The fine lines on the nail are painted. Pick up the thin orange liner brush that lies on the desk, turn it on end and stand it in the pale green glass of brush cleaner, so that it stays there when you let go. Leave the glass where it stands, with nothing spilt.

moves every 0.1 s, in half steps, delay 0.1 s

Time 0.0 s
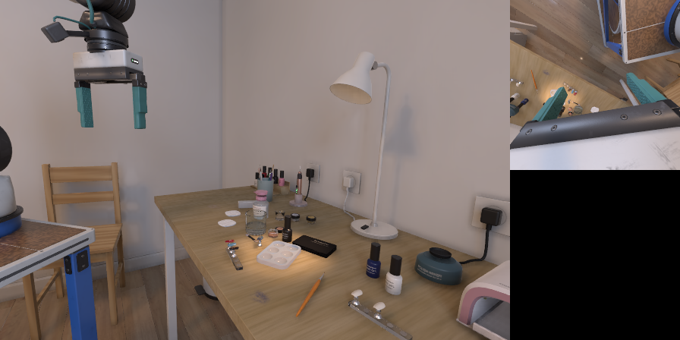C511 R428503376500600500403500526110

hold
R507504499503508500500
R516512499507520502500
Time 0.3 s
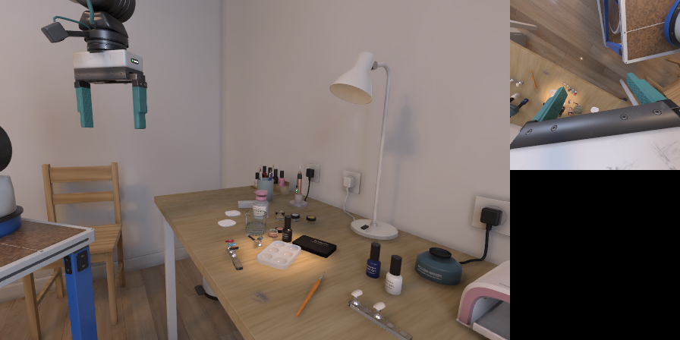C511 R428503376500600500404500526110

R526520498511532503500
R534524495517542503500
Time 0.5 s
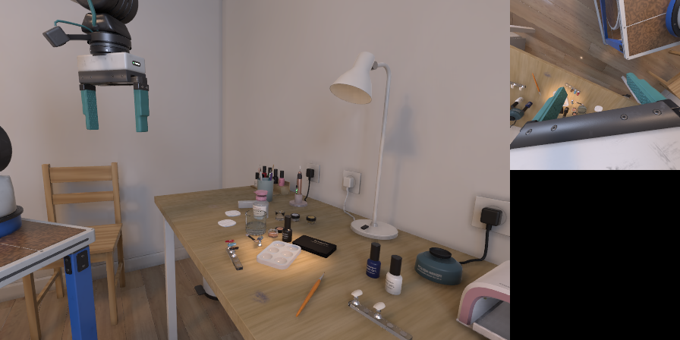C511 R430505376499600504406498535110

R538528494520550503500
R544530494521556505500
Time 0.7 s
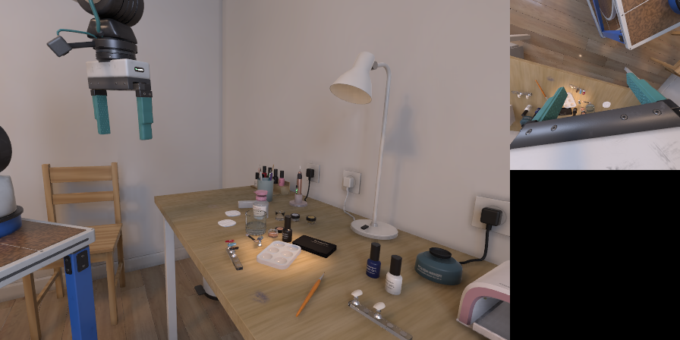C511 R434508375499599511414494551110

R548530493521558505500
R551532490522560506500
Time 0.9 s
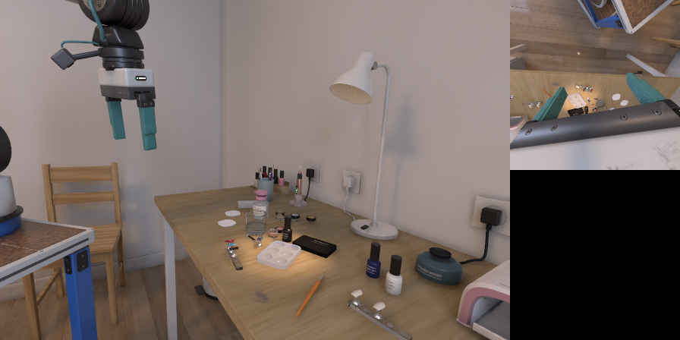C511 R439511374500598519427487568110

R553530492524560508500
R553532492524560508493
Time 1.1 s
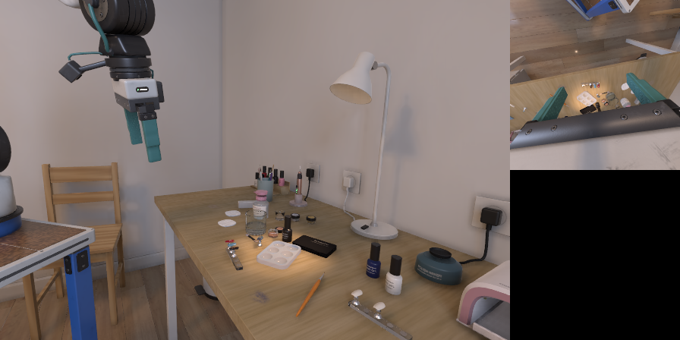C511 R445515373503596527445479581110

R553530492522558509500
R555532489524558511487
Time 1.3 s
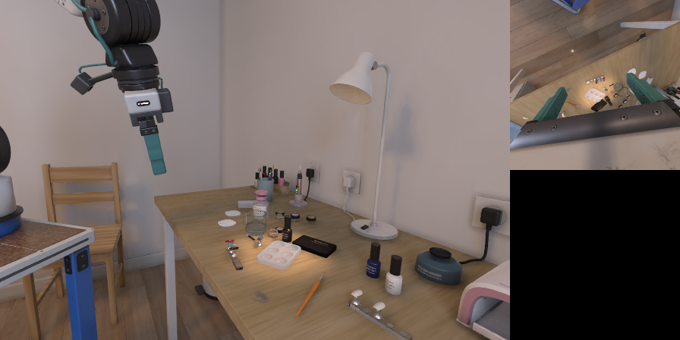C511 R451518373507594534466470589110

R555532489524560511500
R557530487524560511479
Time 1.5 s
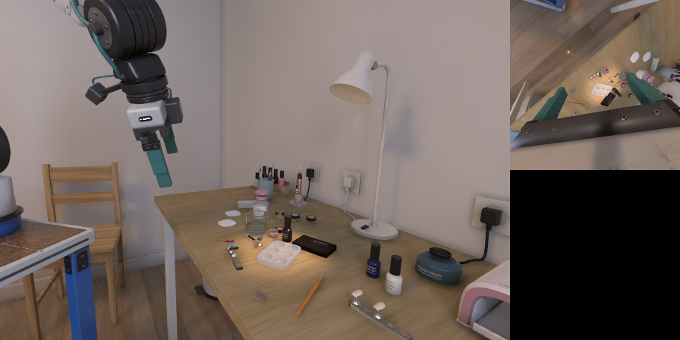C511 R457522371511591541488460591109

R557530487524558513500
R558532486525558515491
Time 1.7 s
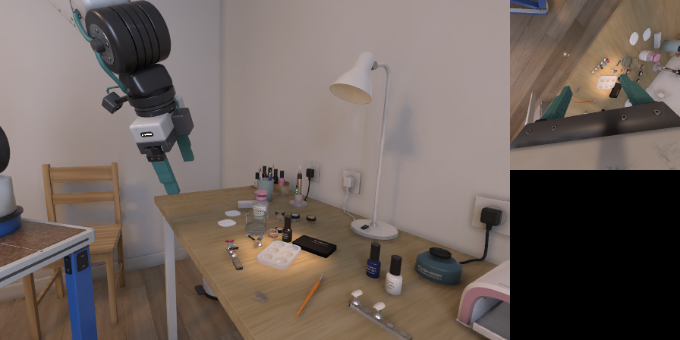C511 R464525370516587546510452587089

R558534486525558515500
R561534483526556516490
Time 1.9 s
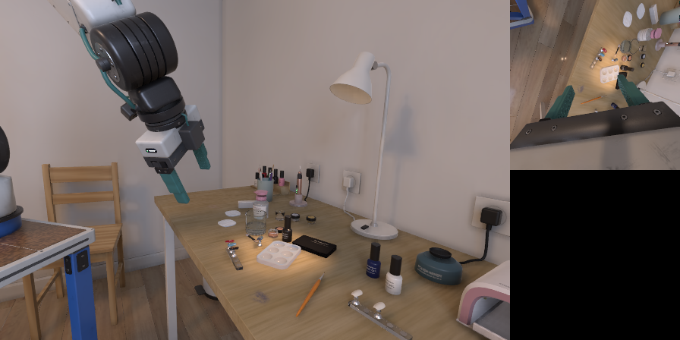C511 R470529369522584550532445577080

R564536483526556519500
R565538485526556519489
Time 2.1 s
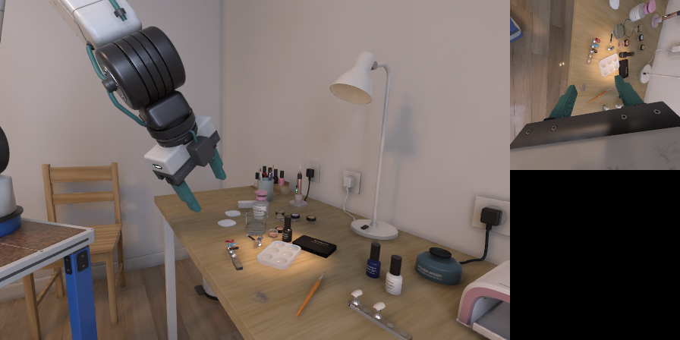C511 R477533367527580553551441563070

R565540485526554522500
R568542482526554525490
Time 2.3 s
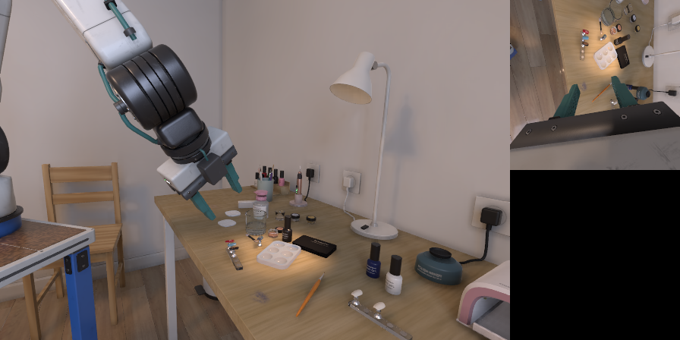C511 R484537365532577555567441544059

R573548481525552526500
R578552481526550528497
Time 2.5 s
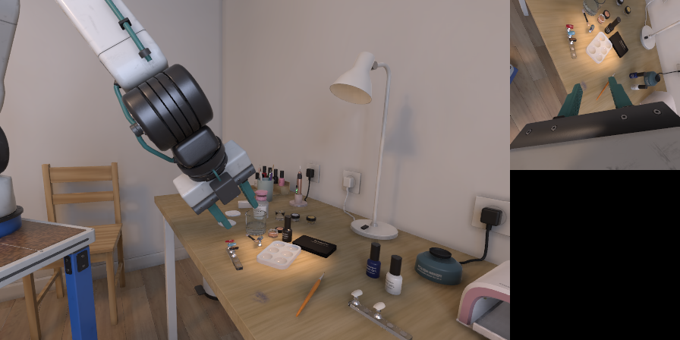C511 R492542363535575556580445523049

R578556484526550530500
R577560485525548535500
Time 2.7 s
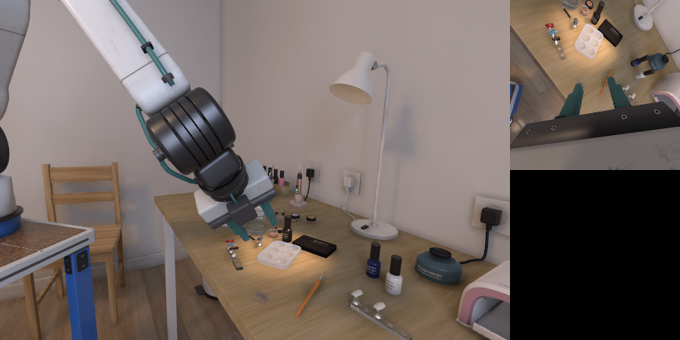C511 R501548361537574556589454502046

R567558489523544533500
R555554494522542532500
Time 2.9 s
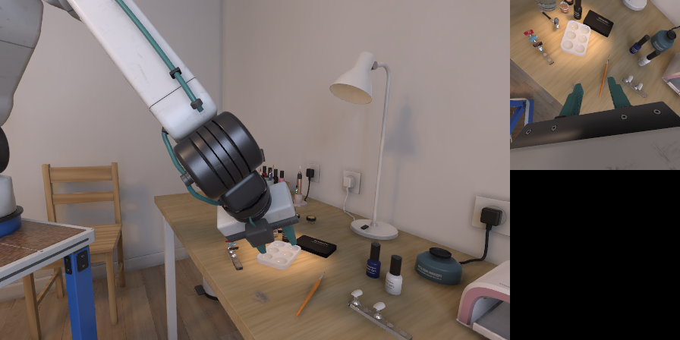C511 R509555360537574557593467482046

R544546500519536529500
R532542502516532526500
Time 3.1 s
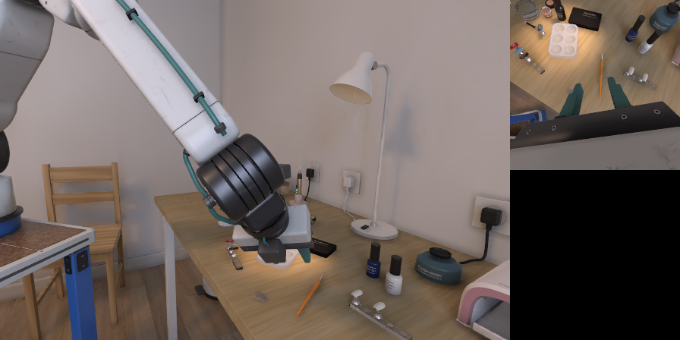C511 R515560359537574557592480466046

R521534505514526520500
R514528509511522517500
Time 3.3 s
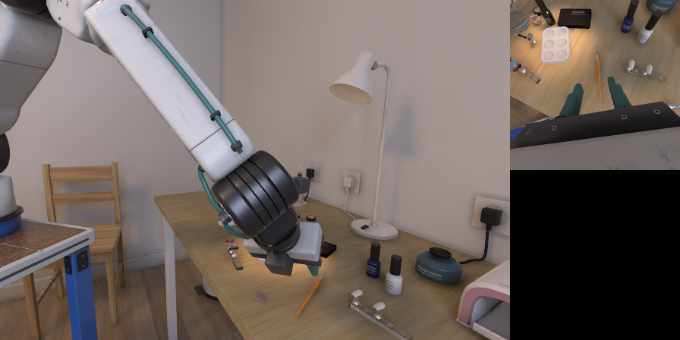C511 R518565360536574557589491455046

R507518507507514513500
R501506504503506506500
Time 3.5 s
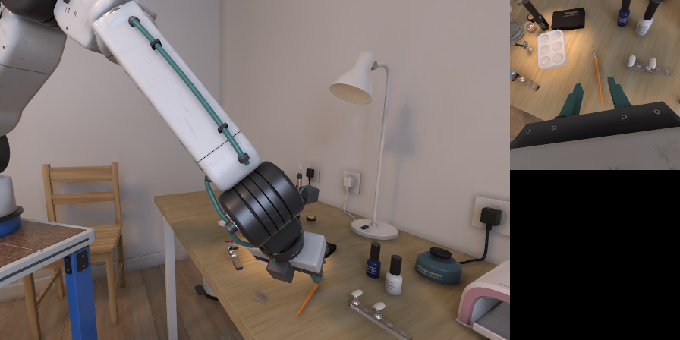C511 R519568361536574557585499448046

R500500500
hold
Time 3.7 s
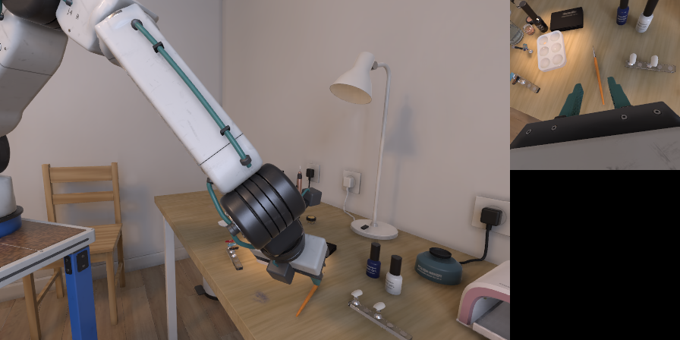C511 R519568361536574557585500447046

hold
R505508506
R514524515
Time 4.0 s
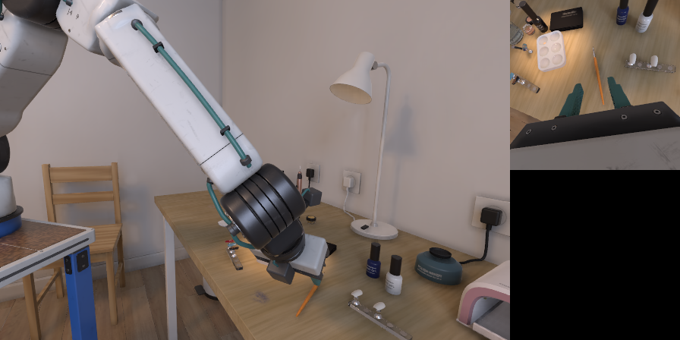C511 R519568361536574557585500447046

R518536519
R516538517501500499500
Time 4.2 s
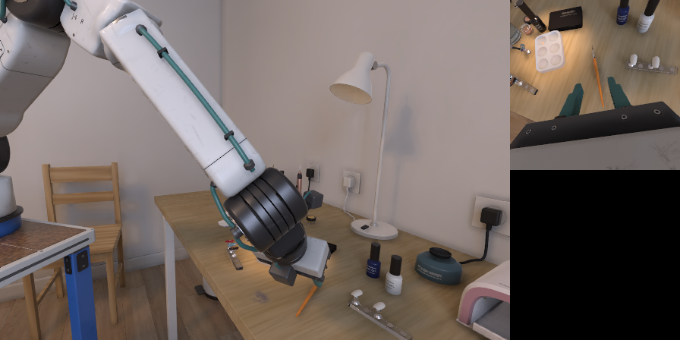C511 R521570362536574557585500447046

R514536515
R511532512
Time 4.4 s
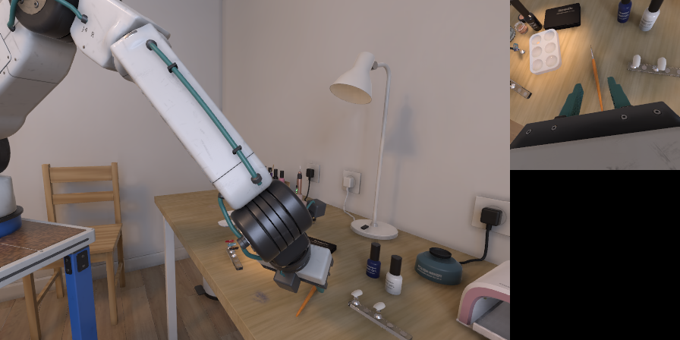C511 R523575364536574557585500447046

R507526510
R504518507
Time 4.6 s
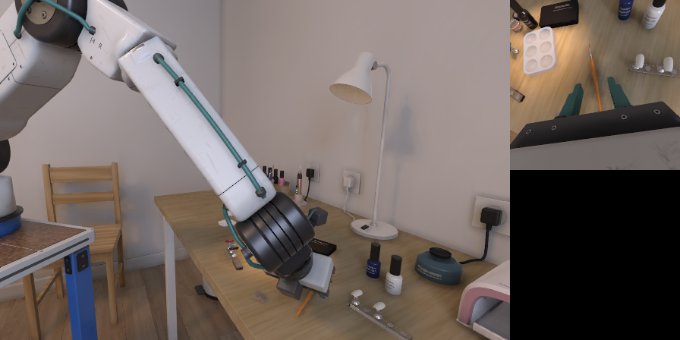C511 R524578366536573558585500447046

R501510501
R500504500
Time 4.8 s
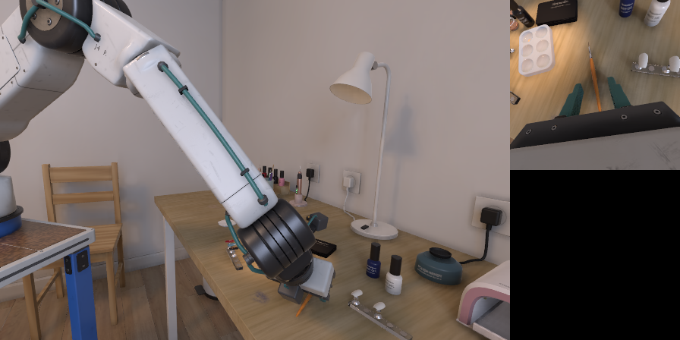C511 R524581367536573558585500447046

hold
hold
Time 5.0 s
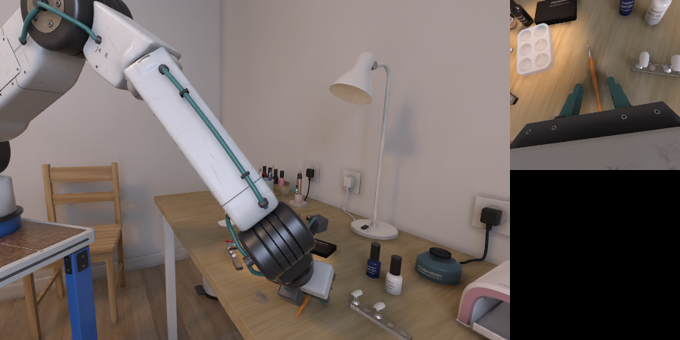C511 R525581367536573558585500447046

R500500500500500500461
hold
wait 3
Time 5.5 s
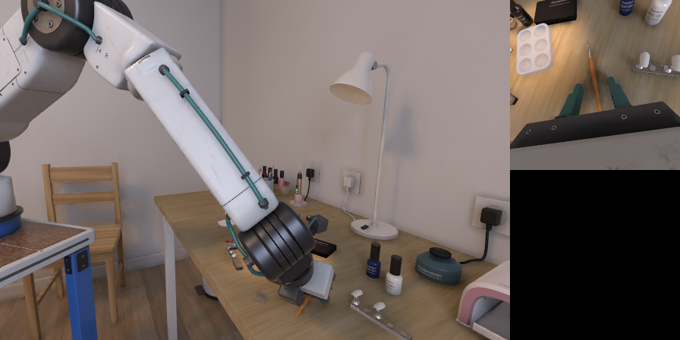C511 R525581367536573558585500447046

hold
hold
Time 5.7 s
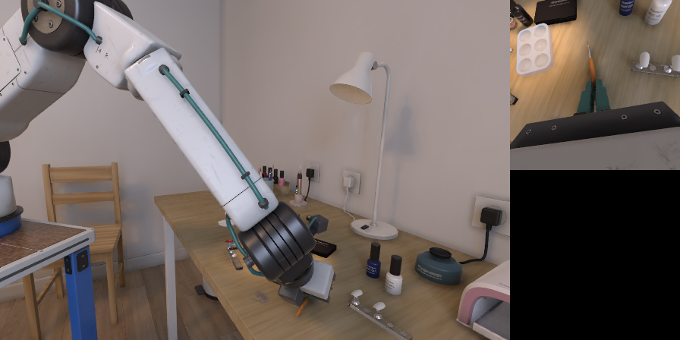C511 R525581367536573558585500447006

R499486501
R499468501499500499500
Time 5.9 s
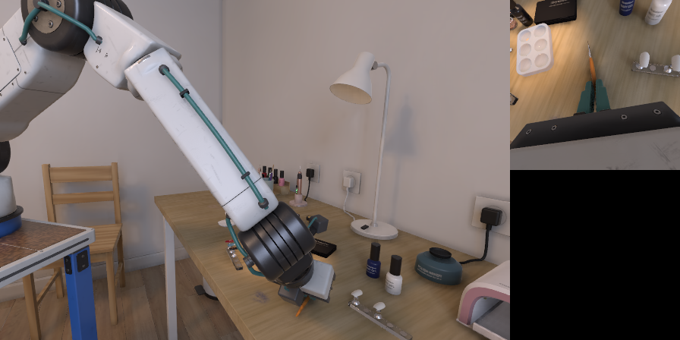C511 R525581367536573558585500447006

R496450504493498493500
R494438511488492484500
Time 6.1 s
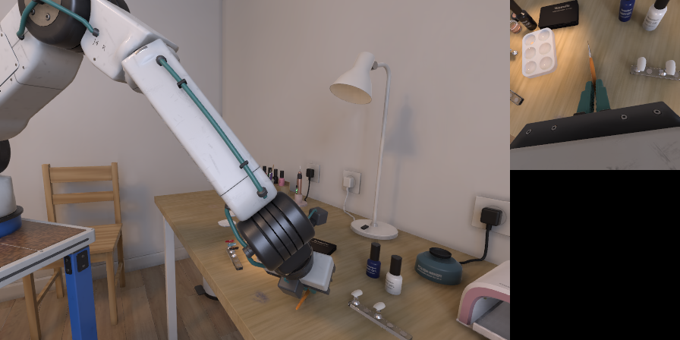C511 R524577367537574557585498447006

R491426520481488477500
R485420531474484470500
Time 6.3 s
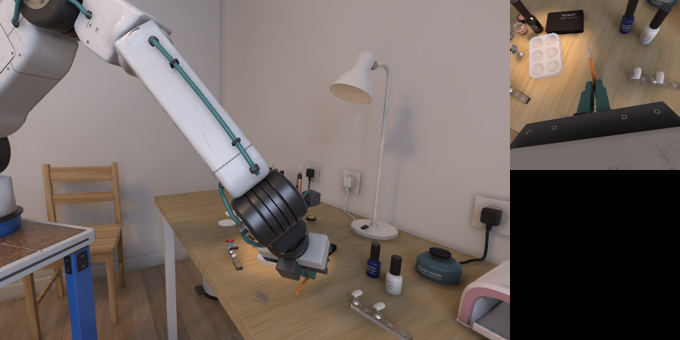C511 R524569368540574554586489451006

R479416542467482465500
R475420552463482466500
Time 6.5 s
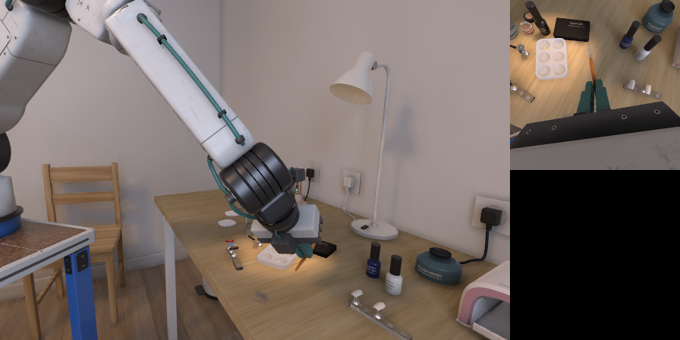C511 R522560372546574549587473458006

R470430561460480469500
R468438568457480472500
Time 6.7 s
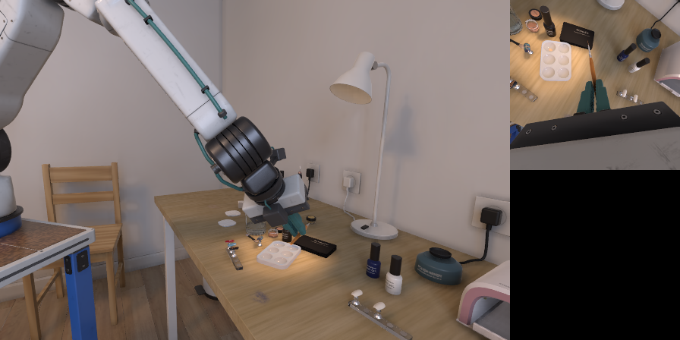C511 R519552378553574541585457469006

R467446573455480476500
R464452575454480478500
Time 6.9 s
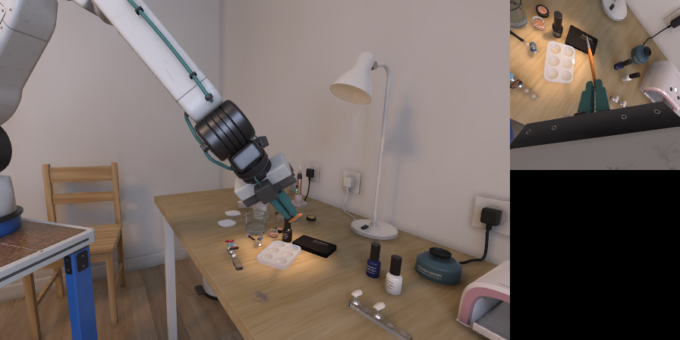C511 R515545386558575533581444484004

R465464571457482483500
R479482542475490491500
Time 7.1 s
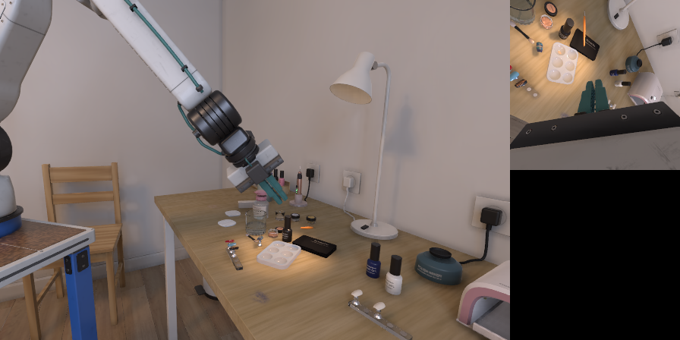C511 R511540394562575524577436500004

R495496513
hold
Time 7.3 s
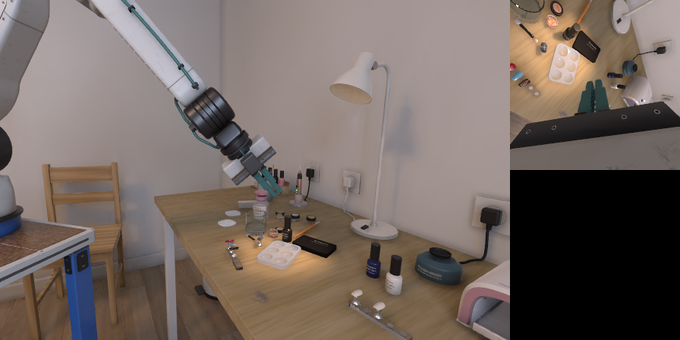C511 R509539397563575520575435507004

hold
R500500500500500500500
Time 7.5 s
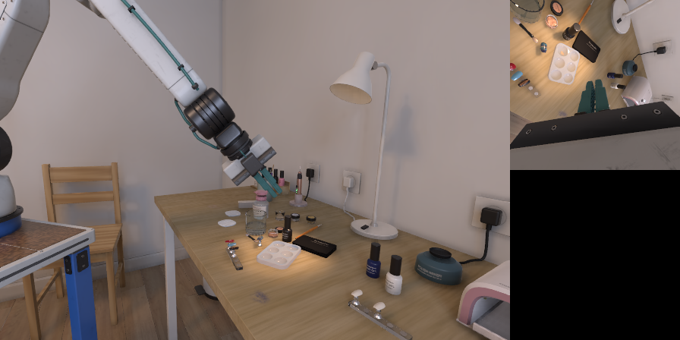C511 R510539397563575520575435507004

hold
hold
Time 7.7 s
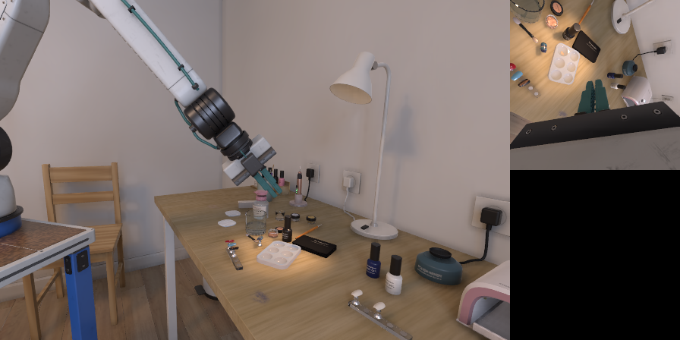C511 R509539398563575520575435507004

hold
R509508516510504505500
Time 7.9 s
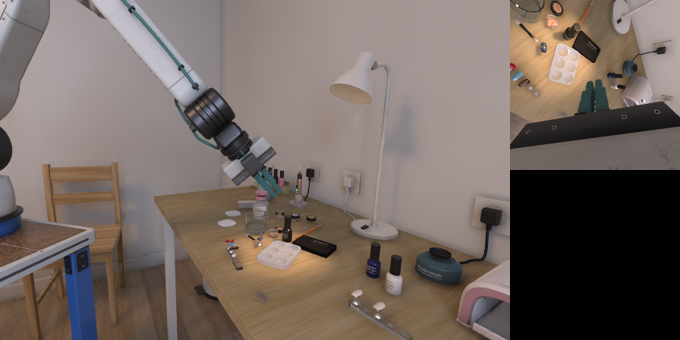C511 R509539398563575520575435507004

R522516535520508509500
R530522549525510515500
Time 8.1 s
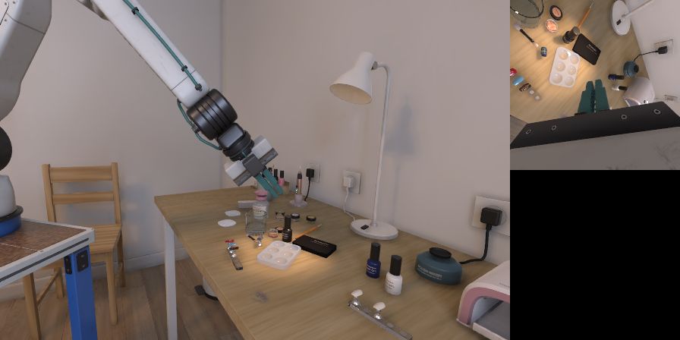C511 R511540400562575523577436502004

R534522556528512518510
R539526568529514522500
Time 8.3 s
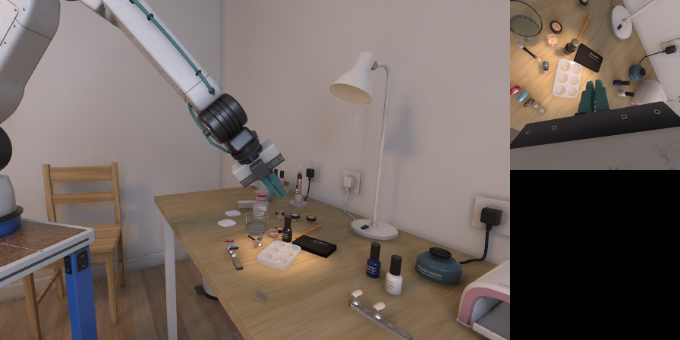C511 R515543406558576528581441493004

R546528575529518525525
R549530578527520529500
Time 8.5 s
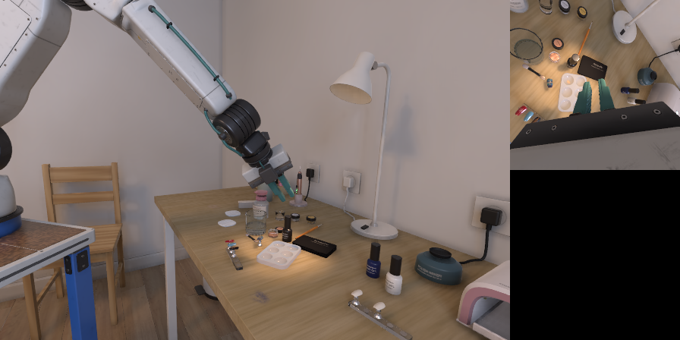C511 R519546413553578533585450482028

R549532581525522532514
R547534576520526533500
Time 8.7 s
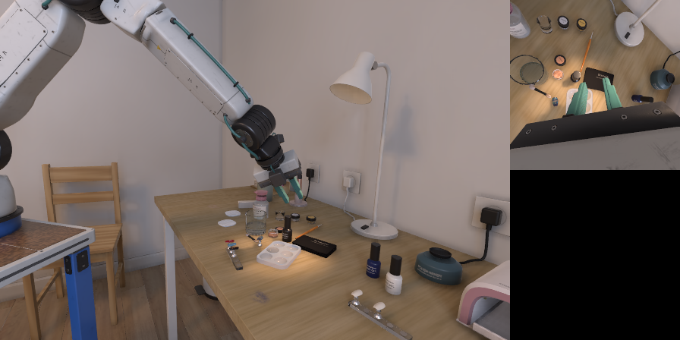C511 R524549422546581537588462471042

R546534572515530533503
R541534563510532531500
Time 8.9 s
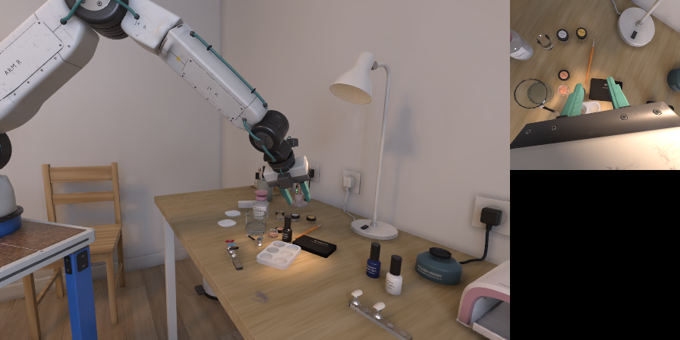C511 R530553430540584538589476460046

R535534555505532528500
R529532539501532524500
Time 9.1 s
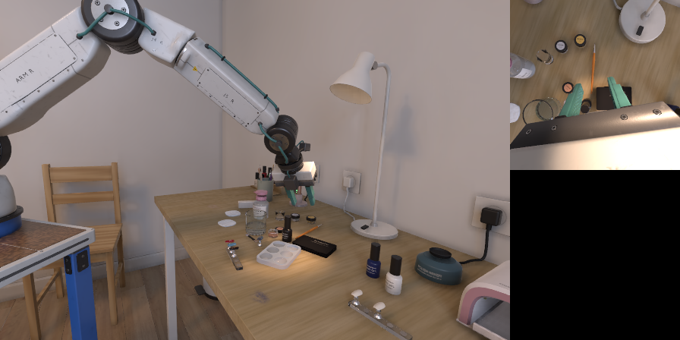C511 R534557437534587536585488449046

R520530527499530520500
R512526516498526516500
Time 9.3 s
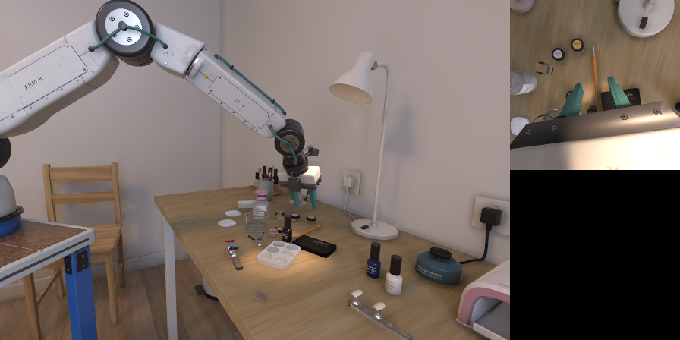C511 R537562442529591531578496438046

R505520509497522514500
R501512504
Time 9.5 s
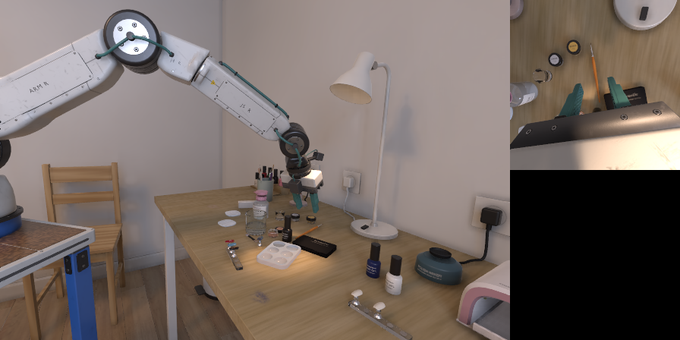C511 R538564443527592528574499433046

hold
hold
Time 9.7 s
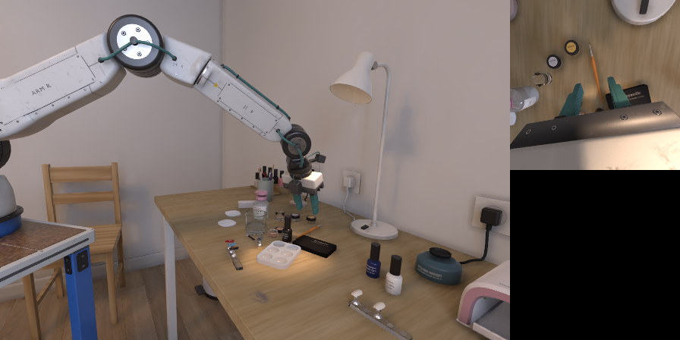C511 R538565443526593527572500430046

R504522504
R508542509
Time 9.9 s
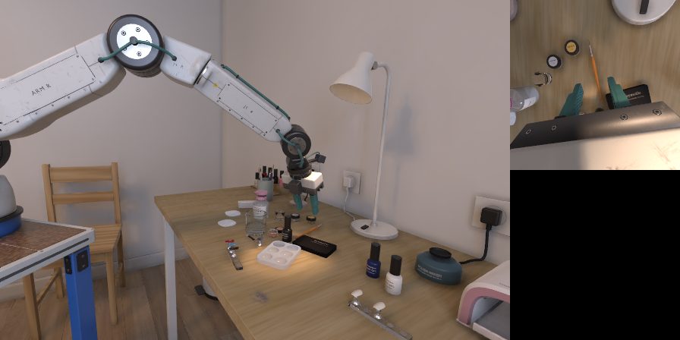C511 R538565443526593527572500430046

R510554510
R511550509
